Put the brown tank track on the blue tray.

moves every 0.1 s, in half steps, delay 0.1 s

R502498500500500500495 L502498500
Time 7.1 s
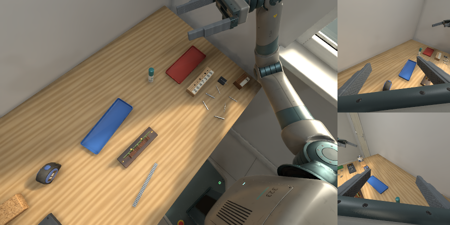C570 R521594356408531475482524596128e632640352 L408606221512531594596471497128e448644121

R494502492500506498500
R479510479502514492490
R462522460503524486500
R449532441505532480490
R444542425505536476500
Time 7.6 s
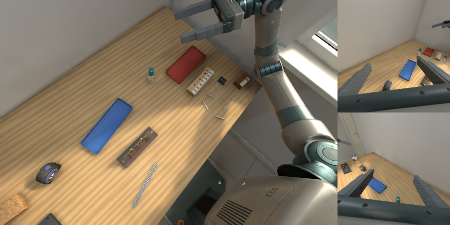C570 R517597352408536485493524597103e631639353 L408606221512531594596471497128e448644121

R446548413505538474489e431474511
R452556406505538476500e406476503
R461560398505538476489
R469562394505538478500
R477562391503536478488e370468490
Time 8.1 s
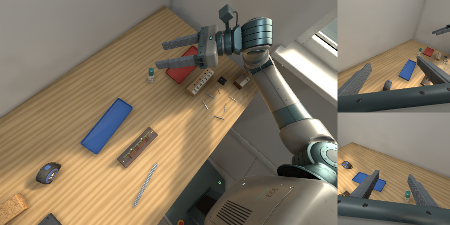C570 R505609332416553512525518595081e616634354 L407606221512531594596471497128e448644121

R485564389503532480500e377446486
R491566387503530482489e388420489 L504496498
R499568388505526482500e391402483
R503570386503524484487e385396472
R509572386503522484500e378394458
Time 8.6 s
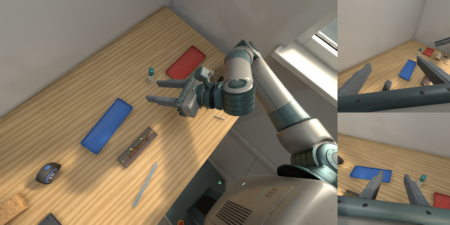C570 R501624307430563533549510587045e590621352 L408606220512531594596471497128e448644121

R511576388501522484485e369402442
R517576389501520486500e369406426
R519578391501518488492e370416410 L504498500
R523576399500516490500e382424406
R522570413500512490500e400440409
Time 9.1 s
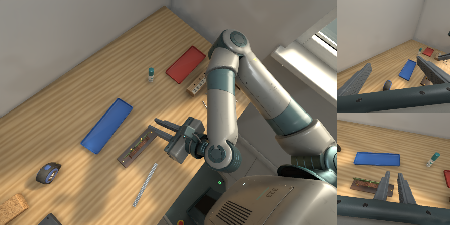C570 R504641283442568544562503578022e561599338 L407606220512531594596471497128e448644121

R519560433498508492500e428452424
R514550455498506494500e451460444
R511534475e472472463
R507518488
hold
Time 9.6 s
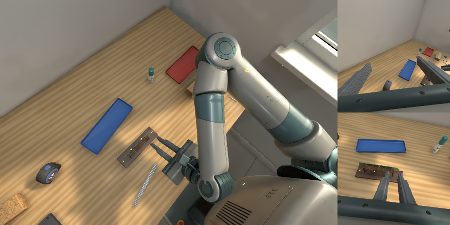C570 R506653271447570548567500574022e545588322 L408606221512531594596471497128e448644121

hold
hold
hold
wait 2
R506496498
hold
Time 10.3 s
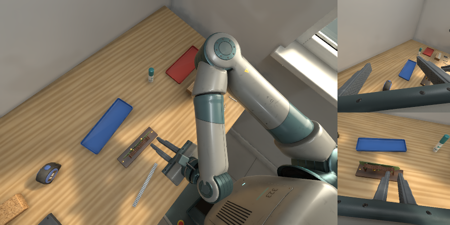C570 R506653271448571547567500575022e544588321 L408606220512531594596471497128e448644121

hold
hold
R502506500e500496500
R496544506e495488488
R487582511500500502500e489484483
R479588521e492494490
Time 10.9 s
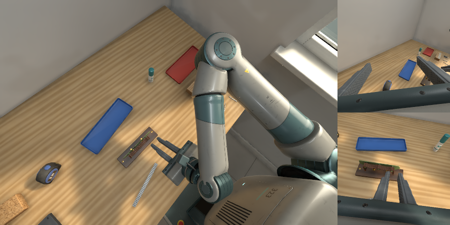C570 R506655271447571547567500575022e544587321 L408606221512531594596471497128e448644121

R475570525e502510506
R477546525
R481530521
R489516512
hold
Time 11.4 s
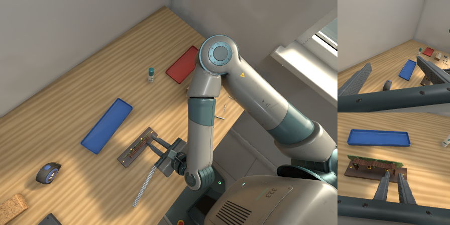C570 R501670276447571547567500574022e543588321 L408606221512531594596471497128e448644121

hold
R502498500500500500478
hold
hold
hold
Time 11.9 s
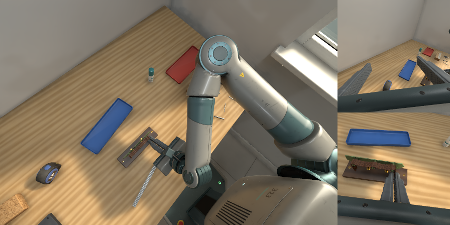C570 R500671276447571547567500575004e544589321 L408606220512531594596471497128e448644121

hold
hold
R512498507
R521494515
R525482521
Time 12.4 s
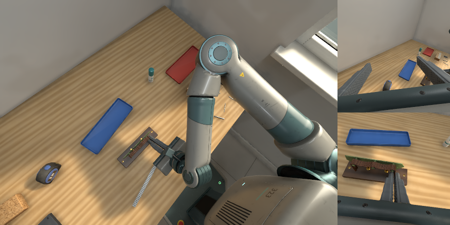C570 R501671276447571547567500575004e544589322 L408606220512531594596471497128e448644121

R523466519e523466515
R514442511
R502420498502500500500
R487402479
R472394463e498420468
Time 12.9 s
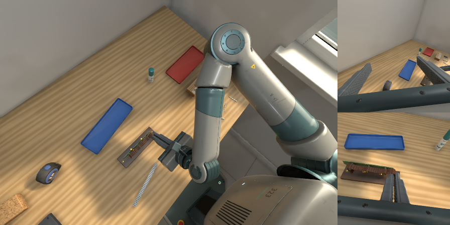C570 R504662280447571547567500575004e549581325 L408606221512531594596471497128e448644121

R457392446e488420453
R449394437e483426443
R449396437e485434445
R451396444500498502500e490440451
R448406455e496450462
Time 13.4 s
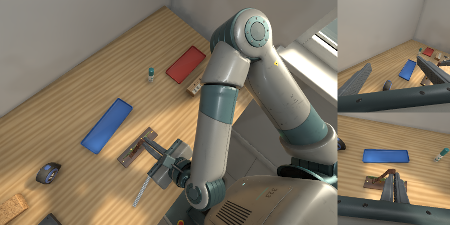C570 R494640269448571548567499574004e547565315 L407606220512531594596471497128e448644121

R441418469500496502500
R432434491500492500500
R424450508500490502500
R409470522500488502500
R394488529500486502500
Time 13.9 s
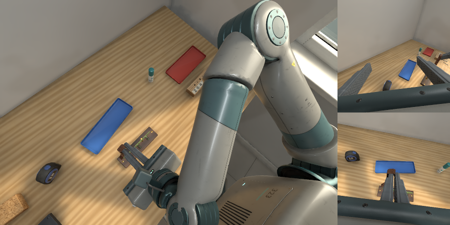C570 R480623263446571546564499577004e547557310 L408606220512531594596471497128e448644121

R382498530500486502500
R380502530500486502500
R393502527500486504500e482530497
R409502524500488504500
R431500519500490504500
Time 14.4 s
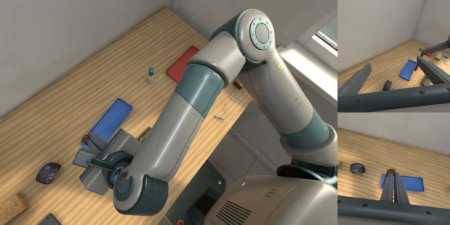C570 R456622270443571540557499582004e544563311 L407606221512531594596471497128e448644121

R449500514500492502500
R472500507
hold
R500498500
hold
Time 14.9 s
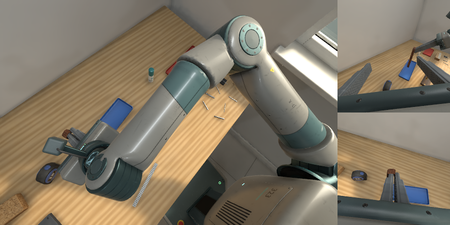C570 R445622272440571537552500585004e543566310 L408606221512531594596471497128e448644121

hold
hold
hold
hold
hold
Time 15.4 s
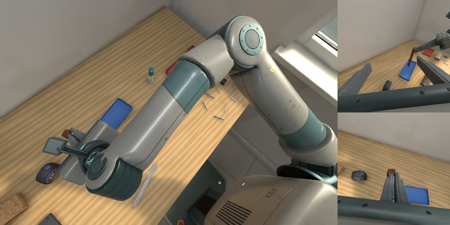C570 R445622273440571537552500585004e543566310 L408606221512531594596471497128e448644121

hold
hold
R502512498
R500528498
R500550496
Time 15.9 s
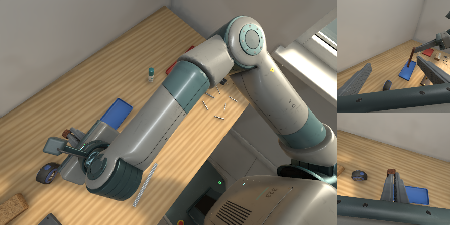C570 R445623272440571537552500585004e543566310 L408606220512531594596471497128e448644121

R500566498
R504580502
R508590510
R515588521e497550520
R522582533
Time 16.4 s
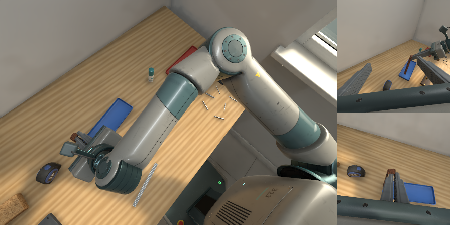C570 R444638273440571537552500585004e540575311 L408606220512531594596471497128e448644121

R532570548
R539562558
R543556566
R545556568e541534556
R545554570e544526552
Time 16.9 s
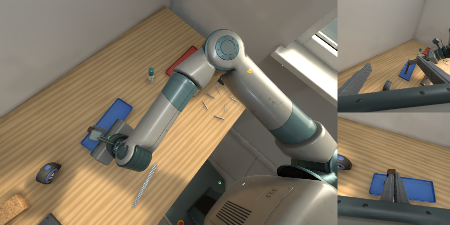C570 R451654283439571537552500585004e545584321 L408606221512531594596471497128e448644121

R545552568
R545548568
R543544566
R541542562
R537538558e542526538
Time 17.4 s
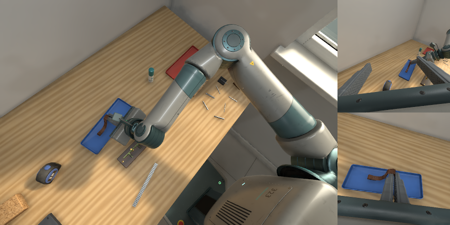C570 R460666298439571537552500585004e555590333 L408606220512531594596471497128e448644121

R532532550e539518532
R528524541e533514526
R521518529e525512519
R515510521e517506513
R510504510
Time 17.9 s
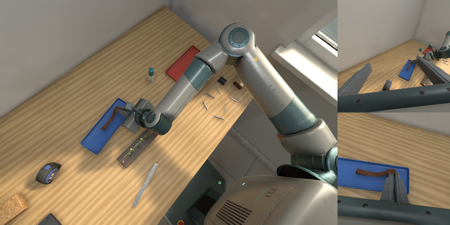C570 R466673309440571537552500585004e564595340 L408606221512531594596471497128e448644121

hold
hold
hold
hold
R502498500500500500512
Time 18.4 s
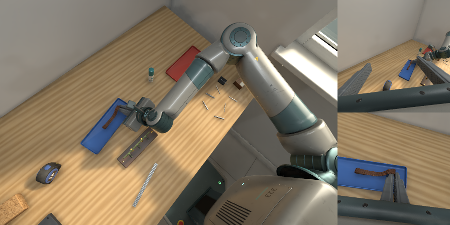C570 R467674310440571537552500585004e565595341 L408606220512531594596471497128e448644121

R504496498
R514484491
R527468483502498500512
R543448476
R554432469500500500518e516450503
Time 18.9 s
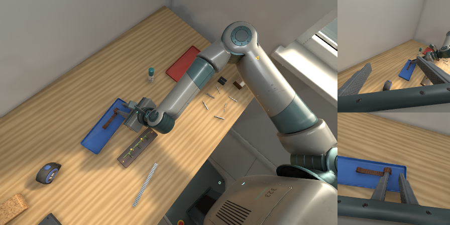C570 R469671309440571537552500585028e565593341 L407606221512531594596471497128e448644121

R560410465e520432501
R558394465500500500510e524418497
R549394472e526420495
R537408480e522430493
R523440489
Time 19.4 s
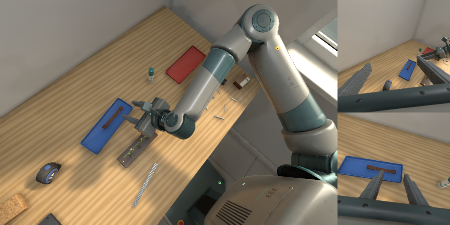C570 R480653302439570537551500586056e571579341 L408606220512531594596471497128e448644121

R510470494
hold
hold
hold
hold
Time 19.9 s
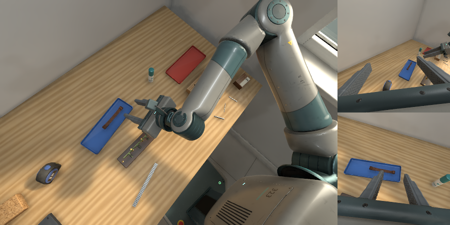C570 R482645301439571537552499586056e573573341 L407606221512531594596471497128e448644121

hold
hold
hold
hold
hold
